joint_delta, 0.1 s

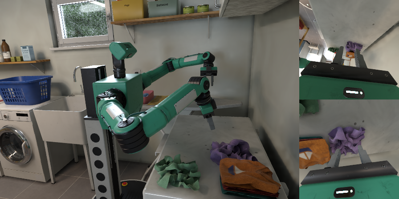R joints 88 57 -71 112 -89 86 -134, 578 -244 177, 26 24 -93, -18 96 20, 51. L joints 117 57 -102 94 135 -77 -54, 588 245 266, 0 -61 -79, 100 0 0, 33. Torso joints 555. Base. Camera 528 -1168 551, -24 94 -26, 97 23 -6

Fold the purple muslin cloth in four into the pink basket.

R475540500528477465407500 L491523509504513498486500 B500500500
